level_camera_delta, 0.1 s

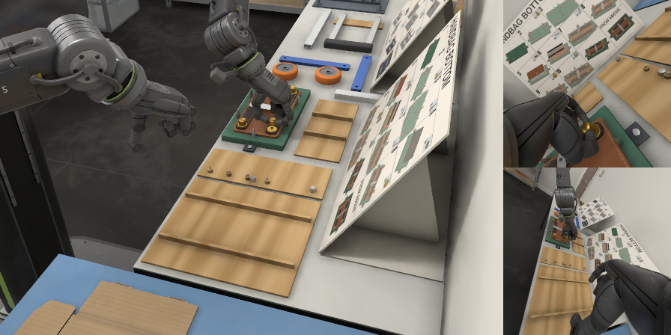R -132 457 659, 0 100 1, 81 -1 59, 39, tips 13 4 97, 13 74 98, 5 37 63, -8 34 55, -18 33 50. L 32 628 962, 0 100 0, -95 0 32, 5, tips 15 -26 90, 15 -50 92, 5 -37 54, -9 -35 48, -18 -35 44. Base. Camera 663, -1 61 79, 100 2 0

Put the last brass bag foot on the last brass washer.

R500500500500500500501t500499500i501500500m500500500r500500500l500500500 L499504500500500500496t500498499i500503499m500500501r500500502l501500501 B500500500
